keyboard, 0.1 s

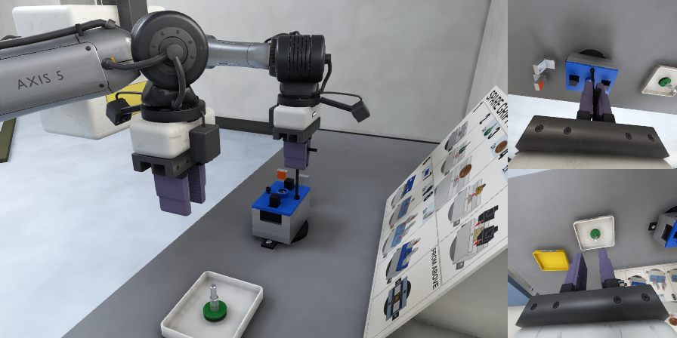R -90 206 387, 0 100 0, 40 0 92, 22. L 72 241 587, 0 100 0, -43 0 -90, 5. Base. Camera 390, -1 40 92, 100 2 0

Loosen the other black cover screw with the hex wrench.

L> d1 f1 x5
